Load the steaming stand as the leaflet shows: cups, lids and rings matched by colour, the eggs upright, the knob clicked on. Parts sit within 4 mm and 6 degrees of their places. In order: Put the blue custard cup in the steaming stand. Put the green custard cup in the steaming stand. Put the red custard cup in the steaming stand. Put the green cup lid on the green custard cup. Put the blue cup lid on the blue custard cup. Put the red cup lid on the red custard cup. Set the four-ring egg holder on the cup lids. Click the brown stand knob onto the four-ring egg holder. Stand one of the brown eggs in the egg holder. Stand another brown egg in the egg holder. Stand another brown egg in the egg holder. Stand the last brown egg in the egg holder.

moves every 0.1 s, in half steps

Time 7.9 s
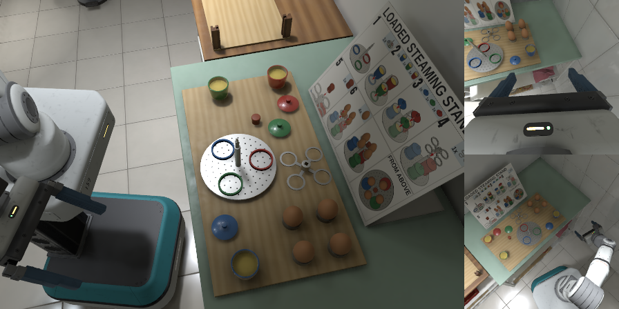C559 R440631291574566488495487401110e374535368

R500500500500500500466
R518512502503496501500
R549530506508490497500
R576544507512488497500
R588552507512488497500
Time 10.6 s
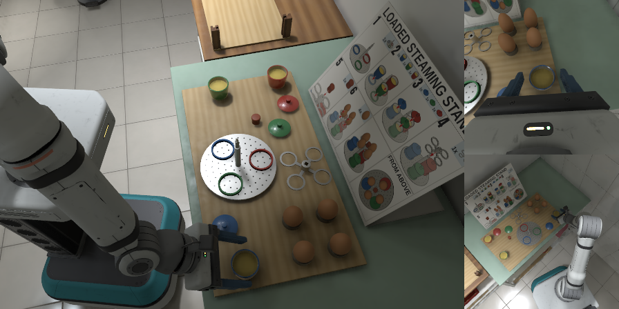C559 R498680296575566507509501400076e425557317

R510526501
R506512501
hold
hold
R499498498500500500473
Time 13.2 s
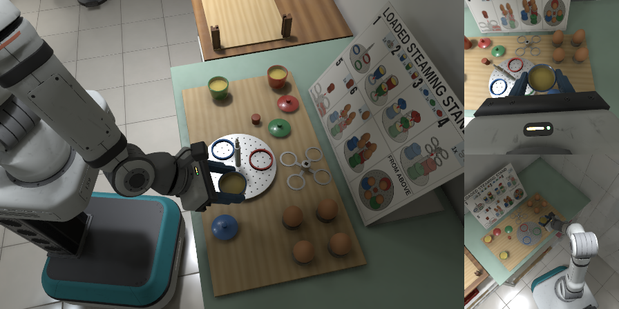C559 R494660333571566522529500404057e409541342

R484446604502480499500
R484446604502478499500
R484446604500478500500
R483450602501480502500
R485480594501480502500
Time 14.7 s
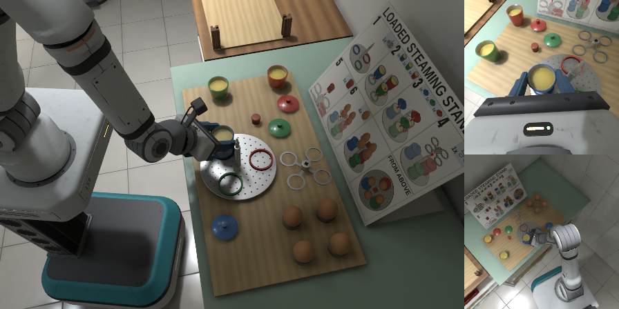C559 R487676371557566549564501423057e426548348

hold
hold
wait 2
R499508498
R499516498
R499522498
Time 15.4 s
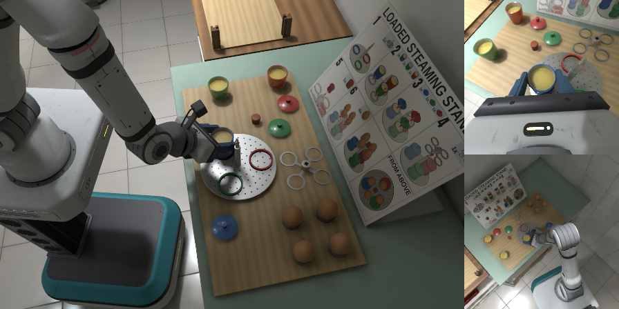C559 R487678371557566549564501423057e428549348

R498520501
R498516501
R500510500
hold
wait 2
R500500500500500500510
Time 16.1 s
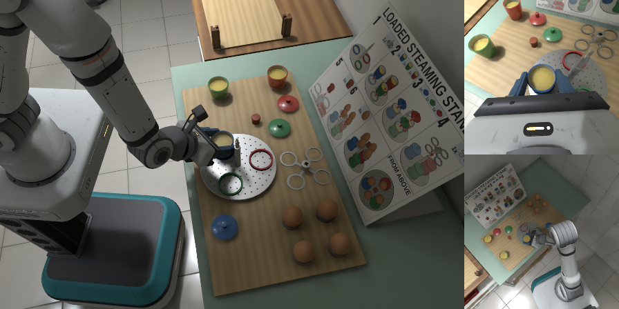C559 R487681371557566548564501423057e432552347

R500500500500500500508
hold
hold
hold
hold
R500478500
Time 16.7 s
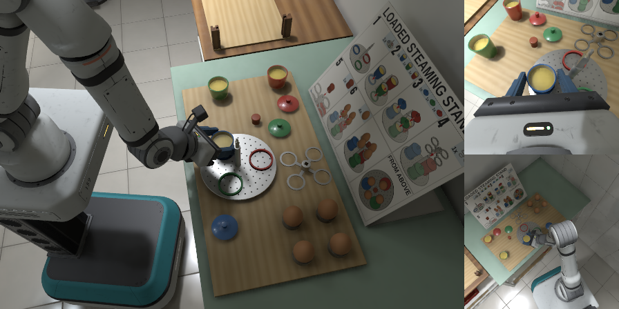C559 R487681371557566549564501423065e432552347

R498452501500498500500
R495424508500494500500
R494412520500490500500
R493434552500486500500
R491468585500484500512
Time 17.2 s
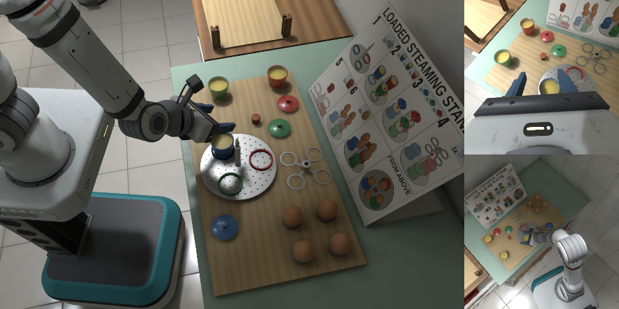C559 R485664378553566553570501429065e414542352

R491496604500484500500
R488510606500486500500
R484518606500486500500
R485524605500484500500
R488530599500486500500
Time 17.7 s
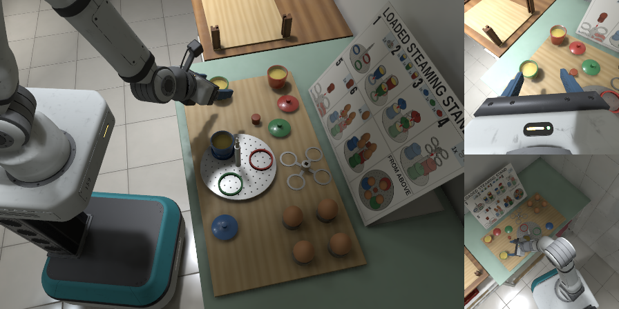C559 R482667406546567559579500438077e417543364

R490536588502488499500
R492536560502492499500
R496534534500494500500
R499520513
hold
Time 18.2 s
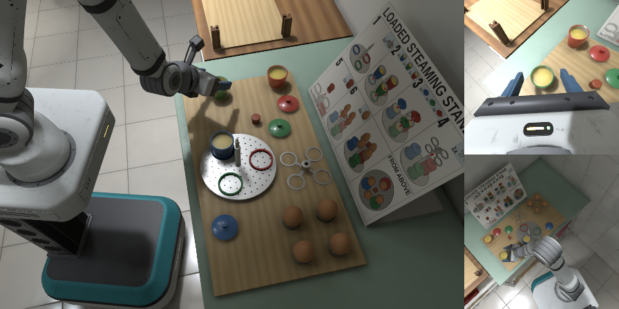C559 R480675417543566561582500443077e425548372

hold
R499500498
hold
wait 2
R505522508
R510544515
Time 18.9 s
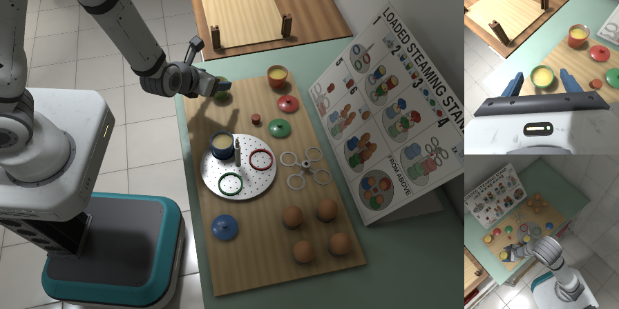C559 R480676417543566561582500443077e427549373

R511548517
R508534512
R503516505
hold
hold
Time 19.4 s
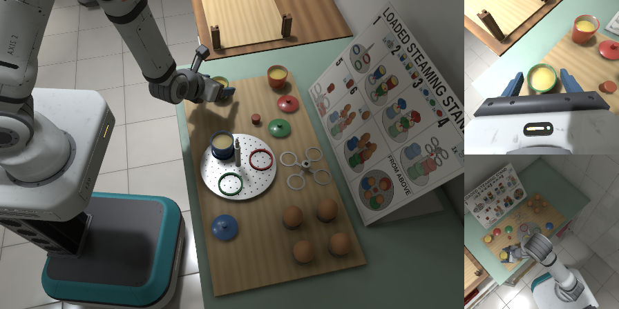C559 R482684420543566561582500443077e435555377

R500498500500500500472
R500500500
R500500500
hold
hold
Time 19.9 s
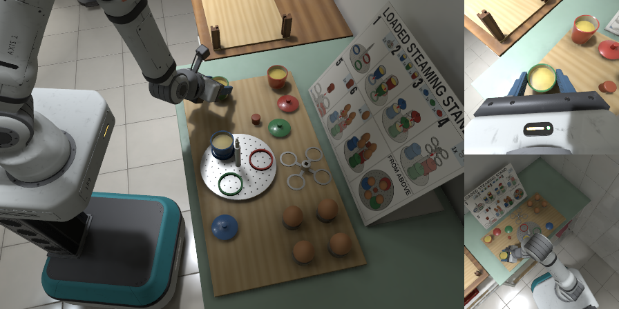C559 R482684420543566561582500443057e435555377

hold
hold
hold
R499474496
R501448487500502500500
R504432459500506500500
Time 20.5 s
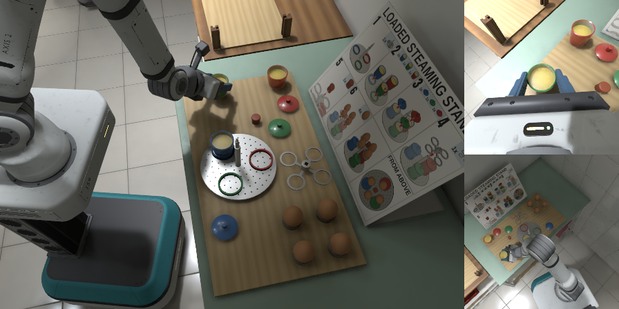C559 R482679419543566561582500442057e430551374

R508432428500508500500
R511440404500508500500
R511446397500510500500
R511450397500510500500
R513450396500512500500
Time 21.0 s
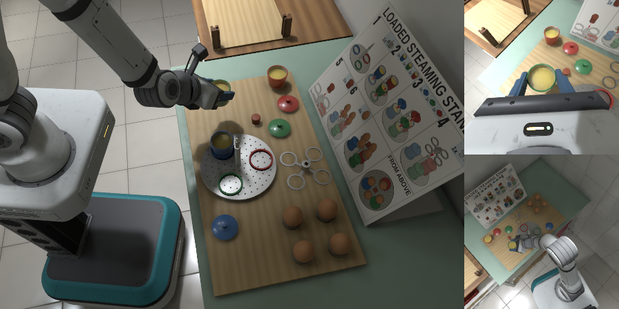C559 R485664396547566558577501436057e415542360

R512450394500512500500
R512450394500512500500
R512450394500512500500
R512452394500512500500
R513452396499512498500
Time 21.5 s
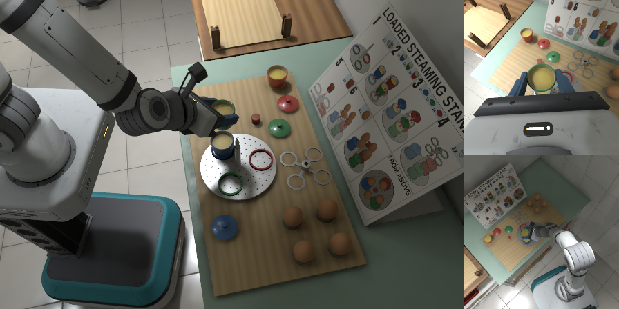C559 R488651368553566553570501428057e403538352

R514456398499512498500
R511480404500510500500
R510516417500510500500
R508564450500510500500
R507596481500512500500
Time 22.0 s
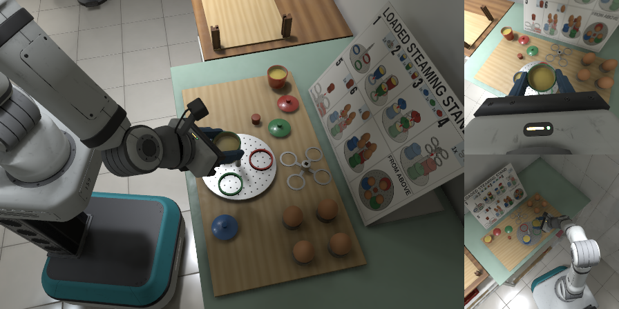C559 R491651347558566548563501422057e405539344

R503612498500510500500
R500606500498508501500
R499584498498506501500
R497556499
R498528501
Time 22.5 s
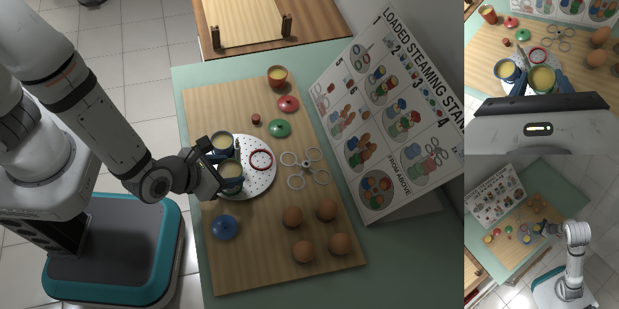C559 R492675346561566543558501418057e424549336

hold
hold
hold
hold
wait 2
R499508498
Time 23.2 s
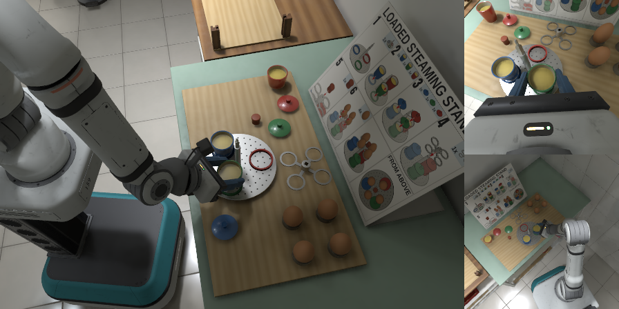C559 R492676346561566543558500418057e425550335

R497516499
R497520499
R500518500
R500516500
R500512500
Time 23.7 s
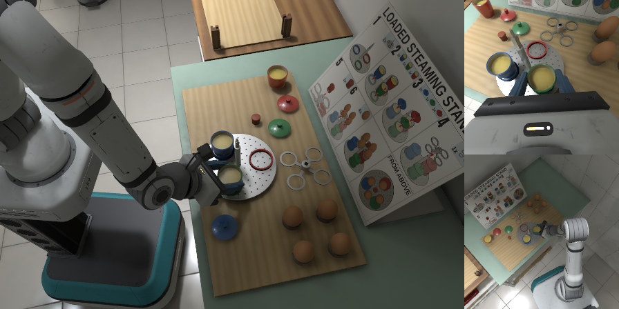C559 R491680346561566543558500418057e429553333

hold
hold
hold
R500500500500500500514
hold
hold
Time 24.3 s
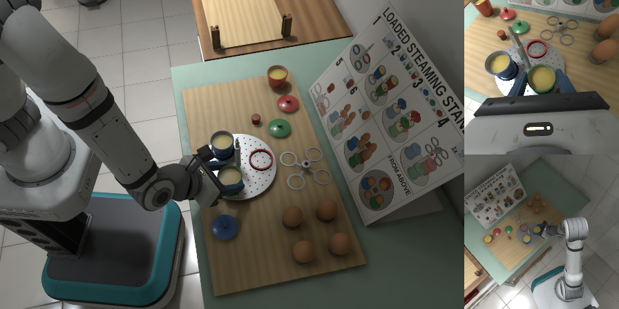C559 R491681346561566543557500418064e430553333

hold
hold
hold
R500474500
R501446504
R504420514496504501500
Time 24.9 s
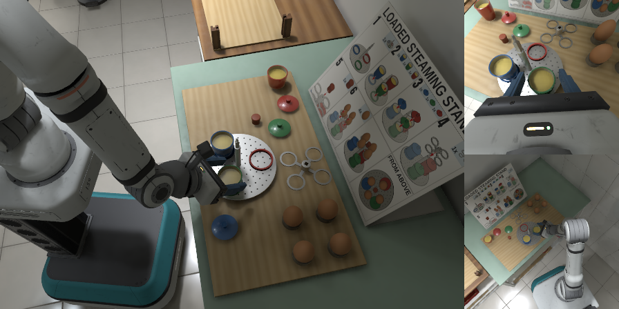C559 R491676346561566543558500418071e426550335

R510408527491510504500
R520416552488512508500
R525436575490512511506
R531468592492514517500
R533492598493518519500
